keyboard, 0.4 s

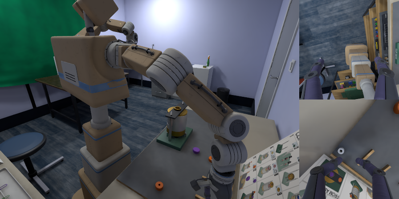R 201 510 309, 0 100 1, -11 -1 99, 33, tips 0 -25 146, 0 25 146. L -131 236 1215, 0 100 0, 72 0 -69, 126, tips 0 75 146, 0 -74 147. Base. Camera 590, 0 38 92, 100 0 0

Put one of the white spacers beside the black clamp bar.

R> a4 f9 s24 e1
